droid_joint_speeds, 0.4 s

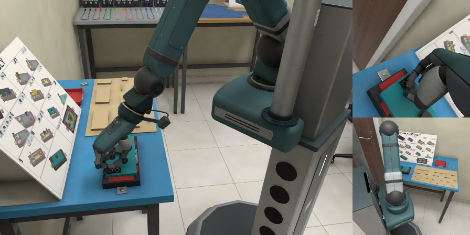R joints -73 30 121 -8 0, 194 501 34, 0 -1 -100, 29 96 -1, 0, tips 17 41 105, 19 51 107, 7 44 67. Torso joints 600. Base. Camera -300 820 542, 57 -63 -53, -73 -68 3

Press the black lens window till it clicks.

[0.01, -0.21, 0.08, 0.14, 0.00, 1.00, -0.004, -0.021, 0.015, -0.004, 0.021, 0.015, 0.000, 0.000, -0.005, 0.000, 0.000, 0.000, 0.000]
